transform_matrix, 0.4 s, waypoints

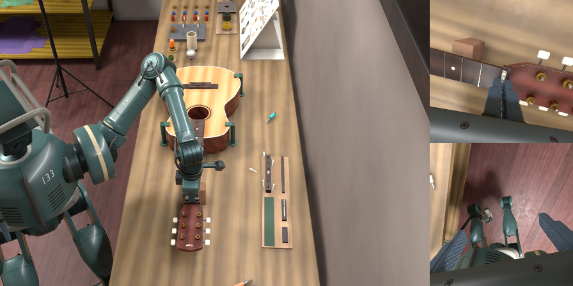R 324 -140 1132, 0 0 -100, 0 -100 0, 110. L 268 429 918, -11 2 -99, 86 -50 -11, 4. Base. Camera 1218 15 2132, -64 34 -69, 48 88 -2
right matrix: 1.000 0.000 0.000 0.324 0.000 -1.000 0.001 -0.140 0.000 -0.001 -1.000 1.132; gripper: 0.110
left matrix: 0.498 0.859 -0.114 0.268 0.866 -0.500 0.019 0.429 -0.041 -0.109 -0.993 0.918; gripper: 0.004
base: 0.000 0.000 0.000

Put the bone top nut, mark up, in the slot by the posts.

right matrix: 1.000 0.000 0.001 0.324 0.000 -1.000 0.001 -0.140 0.001 -0.001 -1.000 1.132
left matrix: 0.497 0.860 -0.117 0.271 0.867 -0.498 0.021 0.430 -0.040 -0.112 -0.993 0.914; gripper: 0.000
